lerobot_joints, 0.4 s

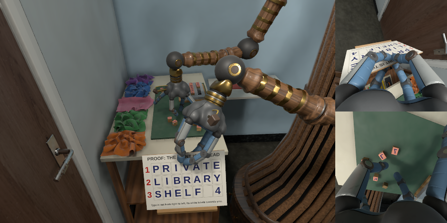R joints 23 18 -49 87 13 -99 144, 621 -101 860, 0 -1 -100, -46 -89 1, 28, tips 0 -24 179, 146 0 157, 0 24 179, -146 0 158. L joints -49 -11 49 125 -19 -88 -141, 588 403 1028, 48 44 -76, 58 49 65, 4, tips 0 12 175, 11 0 175, 0 -12 176, -11 -1 176. Torso joints 557. Base. Camera 575 835 1484, 9 -83 -55, -100 -6 -8
{"right_j1.pos": 23.3, "right_j2.pos": 18.2, "right_j3.pos": -49.4, "right_j4.pos": 87.5, "right_j5.pos": 13.3, "right_j6.pos": -99.5, "right_j7.pos": 143.9, "right_grip.pos": 14, "right_thumb_x.pos": 0.0, "right_thumb_y.pos": -23.8, "right_thumb_z.pos": 178.8, "right_index_x.pos": 145.8, "right_index_y.pos": 0.0, "right_index_z.pos": 157.3, "right_middle_x.pos": 0.0, "right_middle_y.pos": 24.1, "right_middle_z.pos": 179.1, "right_ring_x.pos": -146.1, "right_ring_y.pos": 0.0, "right_ring_z.pos": 157.6, "left_j1.pos": -49.0, "left_j2.pos": -11.1, "left_j3.pos": 48.9, "left_j4.pos": 125.2, "left_j5.pos": -19.0, "left_j6.pos": -87.7, "left_j7.pos": -141.0, "left_grip.pos": 2, "left_thumb_x.pos": 0.0, "left_thumb_y.pos": 11.7, "left_thumb_z.pos": 175.5, "left_index_x.pos": 11.0, "left_index_y.pos": 0.0, "left_index_z.pos": 175.4, "left_middle_x.pos": -0.3, "left_middle_y.pos": -11.8, "left_middle_z.pos": 175.6, "left_ring_x.pos": -10.9, "left_ring_y.pos": -0.7, "left_ring_z.pos": 175.6, "t1.pos": 556.6, "forward.pos": 0.0, "left.pos": 0.0, "turn_left.pos": 0.0}

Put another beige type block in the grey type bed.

{"right_j1.pos": 16.2, "right_j2.pos": 21.6, "right_j3.pos": -47.9, "right_j4.pos": 81.6, "right_j5.pos": 15.4, "right_j6.pos": -95.9, "right_j7.pos": 163.3, "right_grip.pos": 14, "right_thumb_x.pos": 0.0, "right_thumb_y.pos": -23.4, "right_thumb_z.pos": 178.8, "right_index_x.pos": 146.2, "right_index_y.pos": 0.0, "right_index_z.pos": 156.9, "right_middle_x.pos": 0.0, "right_middle_y.pos": 24.0, "right_middle_z.pos": 179.1, "right_ring_x.pos": -146.0, "right_ring_y.pos": 0.0, "right_ring_z.pos": 157.7, "left_j1.pos": -49.1, "left_j2.pos": -11.2, "left_j3.pos": 48.8, "left_j4.pos": 125.4, "left_j5.pos": -19.1, "left_j6.pos": -87.8, "left_j7.pos": -140.9, "left_grip.pos": 0, "left_thumb_x.pos": -5.0, "left_thumb_y.pos": -9.2, "left_thumb_z.pos": 159.7, "left_index_x.pos": -23.9, "left_index_y.pos": -18.9, "left_index_z.pos": 144.4, "left_middle_x.pos": 16.7, "left_middle_y.pos": 26.2, "left_middle_z.pos": 140.7, "left_ring_x.pos": 22.1, "left_ring_y.pos": 14.3, "left_ring_z.pos": 147.6, "t1.pos": 556.8, "forward.pos": 0.1, "left.pos": -0.2, "turn_left.pos": 0.0}
